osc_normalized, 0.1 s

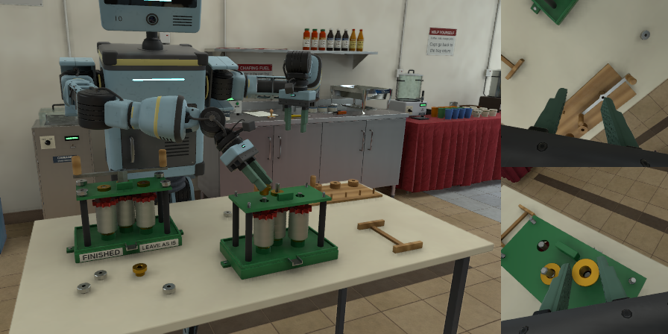R 586 163 224, 51 49 -71, 70 -72 0, 34. L 349 389 318, 0 0 -100, -87 -49 0, 47. Base. Camera 1473 -272 540, -88 39 -27, 40 91 1

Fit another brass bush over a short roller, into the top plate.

[0.000, 0.001, -0.017, -0.007, 0.002, 0.000, 0.99, 0.000, 0.000, 0.000, 0.000, 0.000, 0.000, 0.15, 0.000, 0.000, 0.000]
